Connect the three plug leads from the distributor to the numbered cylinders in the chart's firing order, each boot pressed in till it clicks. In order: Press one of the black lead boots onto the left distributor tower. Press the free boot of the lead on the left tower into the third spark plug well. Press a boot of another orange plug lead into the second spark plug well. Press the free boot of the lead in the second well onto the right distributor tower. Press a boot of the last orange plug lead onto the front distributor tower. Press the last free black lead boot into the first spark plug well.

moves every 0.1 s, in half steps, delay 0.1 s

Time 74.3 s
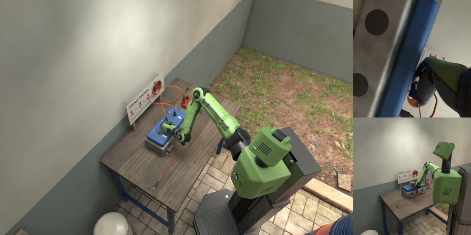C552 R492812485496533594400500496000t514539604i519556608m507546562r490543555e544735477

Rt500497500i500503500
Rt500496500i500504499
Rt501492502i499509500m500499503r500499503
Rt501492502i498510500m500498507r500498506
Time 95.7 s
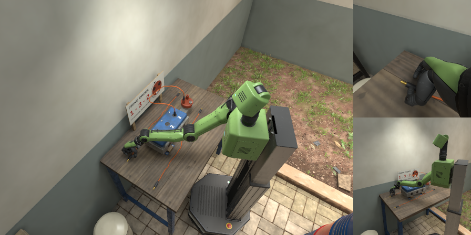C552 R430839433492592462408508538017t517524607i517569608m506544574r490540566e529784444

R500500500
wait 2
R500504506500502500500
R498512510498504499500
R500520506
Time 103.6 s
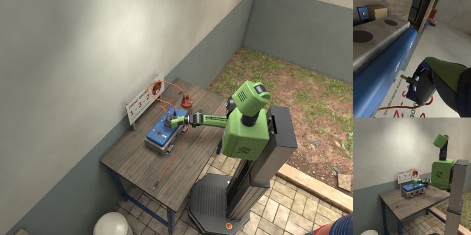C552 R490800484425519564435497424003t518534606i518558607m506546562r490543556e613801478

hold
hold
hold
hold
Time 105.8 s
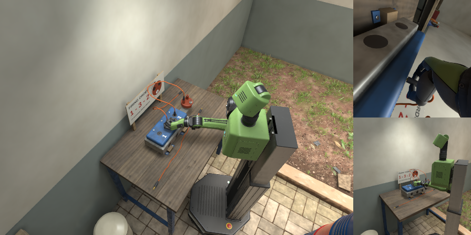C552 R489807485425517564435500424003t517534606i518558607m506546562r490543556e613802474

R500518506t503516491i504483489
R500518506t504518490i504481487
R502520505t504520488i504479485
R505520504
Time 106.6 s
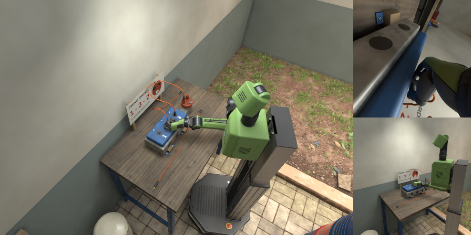C552 R490809485425517564435499424002t517535605i519559607m506546562r490543556e614802475

hold
R502508501
R501504498500500500500
R500500500
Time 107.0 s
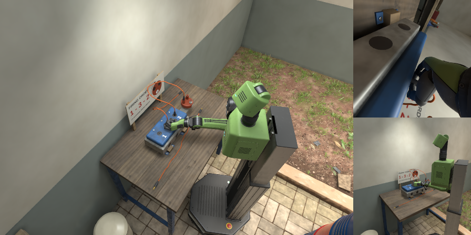C552 R490809485425517564435499424002t518535605i519559607m506546562r490543556e613802474

R502496501
hold
hold
R501500498t502515493i503483489
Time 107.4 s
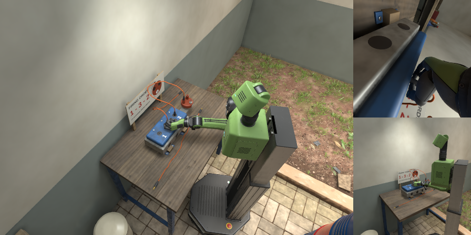C552 R489808485425517564435499424002t518535605i519559607m506546562r490543556e614802475

R500502500t501505498i501493497
Rt500499500i500501500
Rt500498500i500502500
Rt500497500i500502499
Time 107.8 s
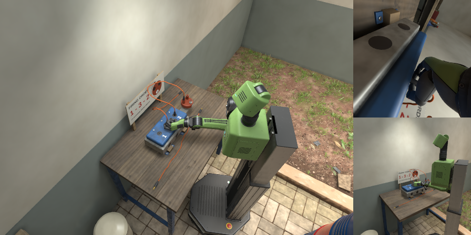C552 R490808485425517564435499424005t518533605i519561608m506546562r490543556e614802475

Rt500496500i500503499
Rt500491501i499508500m500499505r500498504
Rt499494501m500499506r500499505
Rm500498508r500500506
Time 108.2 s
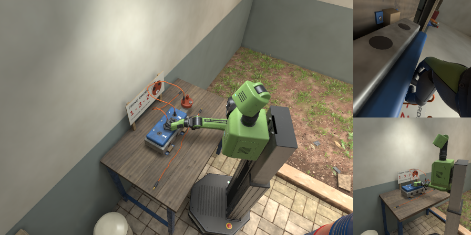C552 R490809485425517564435499424016t518525606i518568607m506545566r490541559e614802475

R504498495i499501500m500499507r500499506
R523492479500498500500
R542478465m500500503r500499503
R545452462498496499500
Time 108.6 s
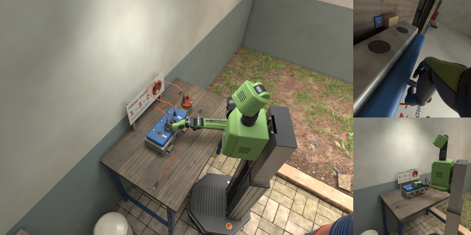C552 R494807481424517563436499423016t517525606i517569607m506543573r490540565e618801472

R534426473r500500501
R509410495500498496500e485490544
R484408518502502494500e448500578
R471418542507508492500
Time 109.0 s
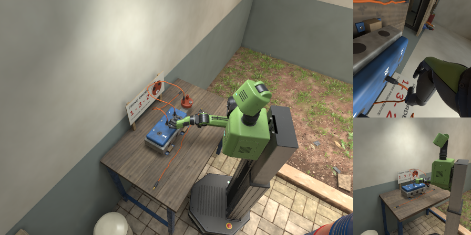C552 R497790479424519562436501423016t517525606i517569607m506543574r490540566e616799480

R465424561513514490500
R471436574513522488500
R477440579513528488500
R487440581511530489500
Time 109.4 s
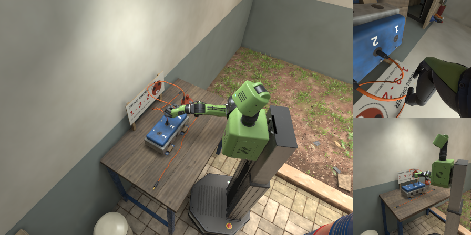C552 R492775494436519574427513433016t517525606i517569607m506543574r490540566e600792500

R497438583507534492500
R507438580505536493500
R515440577504538495500
R523440573501538496500
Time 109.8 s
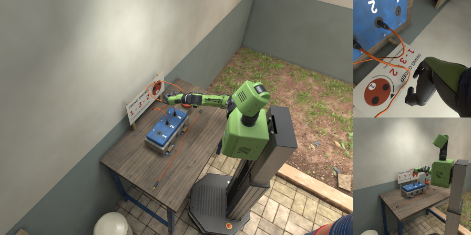C552 R494763512457519588413519454016t517525606i517569607m506543574r490540566e589782512

R529442569500538500500
R529444567499538502500
R532446566499538504500
R532446562498538506500
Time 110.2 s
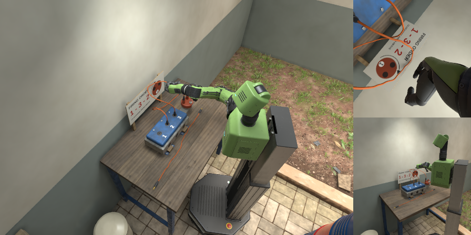C552 R501751526483519597404518479016t517525606i517569607m506543574r490540566e583772520

R533446558497536507500
R532448556496534509500
R530454550497532512500
R525462540498526510500
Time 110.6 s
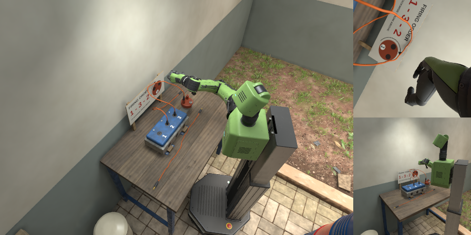C552 R508741538506521598401511503016t517525606i517569607m506543574r490540566e580763525

R521472530497518507500
R511484515499510504500
hold
hold
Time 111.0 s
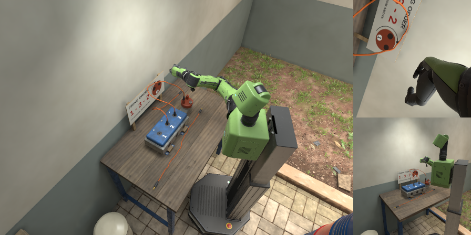C552 R511737541514523596401508512016t517525606i517569607m506543574r490540566e579759526

hold
B496500496
B484500486
B469501472
B455501461
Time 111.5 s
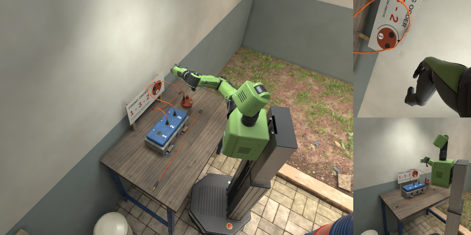C552 R518738544517522596402508515016t517525606i517569607m506543574r490540566e592759526

R516494498 B446502454
R510496497 B441502449
R501498498500500500500e504498501 B441503447
Re494510500 B446502451
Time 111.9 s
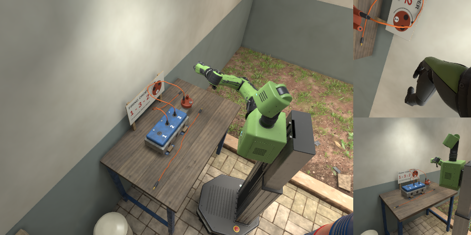C552 R563737549530522593405508529016t517525606i517569607m506543574r490540566e635757522

B456501460
B469501472
R489502500 B484500484
B499500489
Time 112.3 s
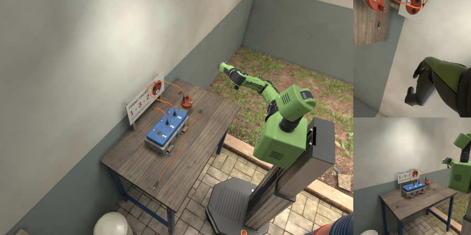C552 R596737549540522589408507539016t517525606i517569607m506543574r490540566e657759516

B512500478
B522499458
R500502504 B529499443
B532498437
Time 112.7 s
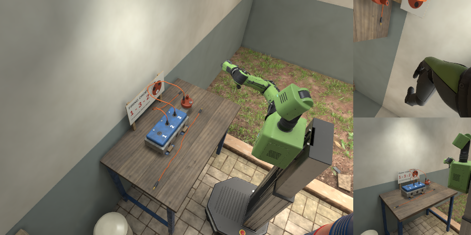C552 R602737555547522586412508546016t517525606i517569607m506543574r490540566e662759518

B530498440
B524499452
B515499471
B509500491
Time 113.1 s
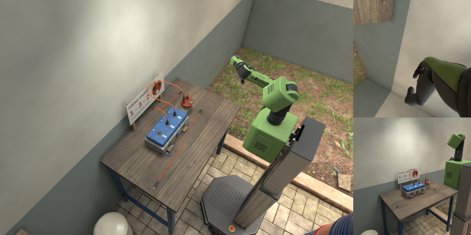C552 R617737566559522577420508559016t517525606i517569607m506543574r490540566e670759518

R502496494 B514500509
R497498497 B528500522
B542501530
B551501535
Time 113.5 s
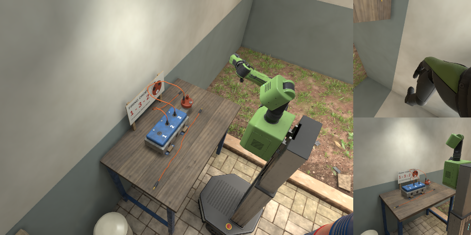C552 R608736569557523579418507557016t517525606i517569607m506543574r490540566e656759527

B552501535
B545501530
B531501522
B514500510
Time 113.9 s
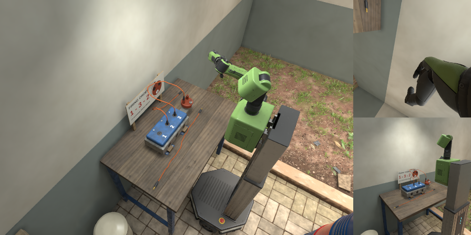C552 R573737579549523584413508549016t517525606i517569607m506543574r490540566e629759539

hold
hold
hold
R496502500
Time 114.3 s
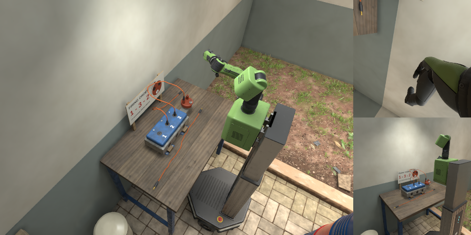C552 R572737579549523584413507548016t517525606i517569607m506543574r490540566e628759540

hold
hold
hold
hold
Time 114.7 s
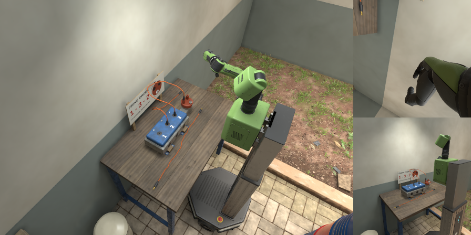C552 R571737579549522584413508548016t517525606i517569607m506543574r490540566e629759540

hold
hold
R490518505493500506500
R477536510486502514500
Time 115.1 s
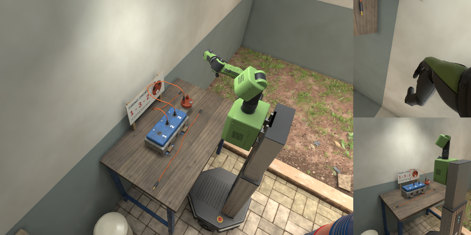C552 R571737579549523584413508548016t517525606i517569607m506543574r490540566e628760539

R463554518478502517500
R454564523475504520500
R448572523472506521500
R446576522472506521500
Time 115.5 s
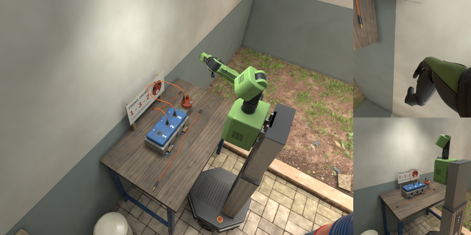C552 R563750583546542578413504550016t517525606i517569607m506543574r490540566e618770535

R444578521471506519500
R443580519471508519500
R441582518472508517500
R440582515473506513500
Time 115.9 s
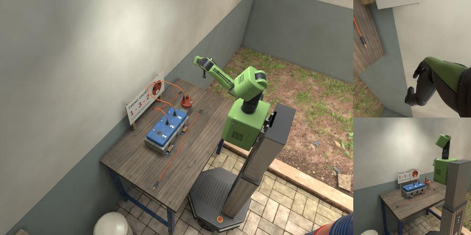C552 R551768587543564564416503554016t517525606i517569607m506543574r490540566e606778530

R441582513474506511500
R442582511474506511500
R441582509475506509500
R441584507477506510500
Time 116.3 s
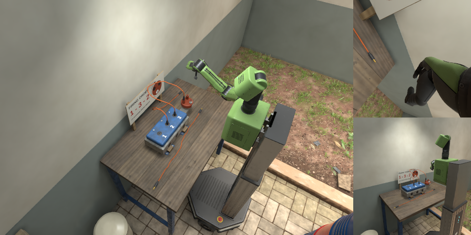C552 R539786590540578547419507558016t517525606i517569607m506543574r490540566e594782525

R442584505479506509500
R443584503479506509500
R444586500480504507500
R447588498483504506500
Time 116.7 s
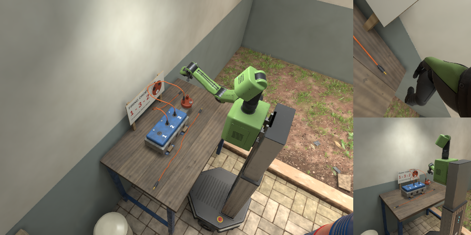C552 R527804591537587532421512560016t517525606i517569607m506543574r490540566e584782521

R449590497484502507500
R457592496489502506500
R467592496491500507500
R481588499493500506500
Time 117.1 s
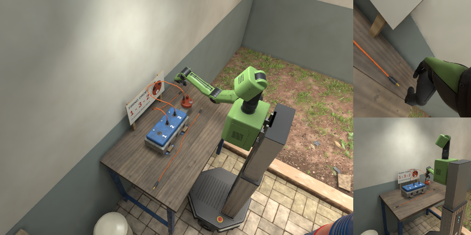C552 R517824589534592521421515560016t517525606i517569607m506543574r490540566e575780519

R493576502
R504556506
R505530504
R502510501
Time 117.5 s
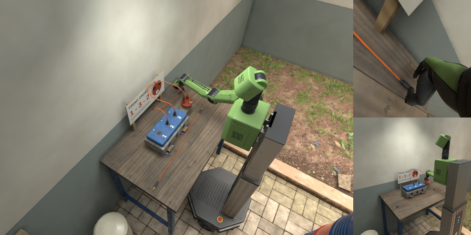C552 R516838590532593519421515560016t517525606i517569607m506543574r490540566e573779518

hold
hold
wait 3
R501498503
hold
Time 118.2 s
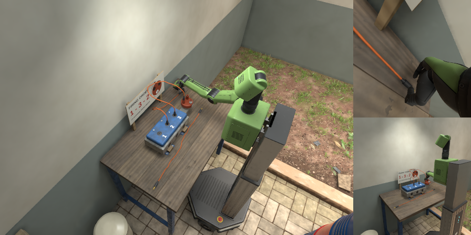C552 R516839590532593519421515559016t517525606i517569607m506543574r490540566e573779518

hold
hold
R500514500
R500528500497500501500
